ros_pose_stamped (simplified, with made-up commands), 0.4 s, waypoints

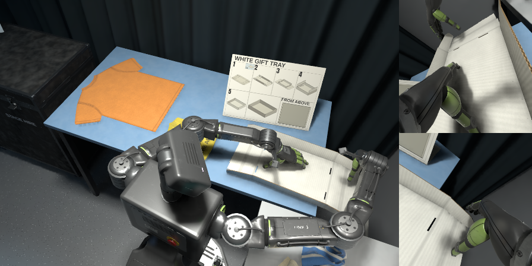R 573 -530 849, 0 0 -100, 100 -1 0, 96, tips 15 -12 123, 21 105 124, 4 106 125, -12 107 122, -28 105 102. L 471 -274 794, 1 0 -100, -50 87 0, 96, tips 16 38 104, 22 -133 105, 1 -151 105, -13 -131 104, -31 -125 83. Base. Camera -324 -269 1892, 56 29 -78, 48 -88 1
right_pose: {position: {x: 0.5731, y: -0.5298, z: 0.8486}, orientation: {x: 0.712, y: 0.702, z: -0.001, w: 0.002}}
right_gripper: {position: 0.0960}
right_thumb: {thumb_x: 0.0149, thumb_y: -0.0122, thumb_z: 0.1230}
right_index: {index_x: 0.0207, index_y: 0.1054, index_z: 0.1243}
right_middle: {middle_x: 0.0039, middle_y: 0.1060, middle_z: 0.1252}
right_ring: {ring_x: -0.0124, ring_y: 0.1066, ring_z: 0.1216}
right_little: {little_x: -0.0280, little_y: 0.1046, little_z: 0.1020}
left_pose: {position: {x: 0.4705, y: -0.2742, z: 0.7939}, orientation: {x: -0.257, y: 0.966, z: 0.000, w: 0.006}}
left_gripper: {position: 0.0960}
left_thumb: {thumb_x: 0.0160, thumb_y: 0.0377, thumb_z: 0.1044}
left_index: {index_x: 0.0218, index_y: -0.1325, index_z: 0.1052}
left_middle: {middle_x: 0.0012, middle_y: -0.1506, middle_z: 0.1053}
left_ring: {ring_x: -0.0126, ring_y: -0.1313, ring_z: 0.1042}
left_little: {little_x: -0.0309, little_y: -0.1249, little_z: 0.0833}
base: {forward: 0.0000, left: 0.0000, turn_left: 0.000}

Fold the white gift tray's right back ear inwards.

right_pose: {position: {x: 0.5445, y: -0.5291, z: 0.8377}, orientation: {x: 0.716, y: 0.698, z: -0.006, w: 0.002}}
right_gripper: {position: 0.0959}
right_thumb: {thumb_x: 0.0147, thumb_y: -0.0125, thumb_z: 0.1230}
right_index: {index_x: 0.0206, index_y: 0.1060, index_z: 0.1241}
right_middle: {middle_x: 0.0041, middle_y: 0.1055, middle_z: 0.1250}
right_ring: {ring_x: -0.0123, ring_y: 0.1073, ring_z: 0.1213}
right_little: {little_x: -0.0278, little_y: 0.1046, little_z: 0.1022}
left_pose: {position: {x: 0.4728, y: -0.2729, z: 0.7804}, orientation: {x: -0.261, y: 0.965, z: 0.002, w: 0.004}}
left_thumb: {thumb_x: 0.0147, thumb_y: 0.0361, thumb_z: 0.1057}
left_index: {index_x: 0.0202, index_y: -0.1306, index_z: 0.1069}
left_middle: {middle_x: 0.0013, middle_y: -0.1461, middle_z: 0.1099}
left_ring: {ring_x: -0.0126, ring_y: -0.1313, ring_z: 0.1044}
left_little: {little_x: -0.0308, little_y: -0.1246, little_z: 0.0837}
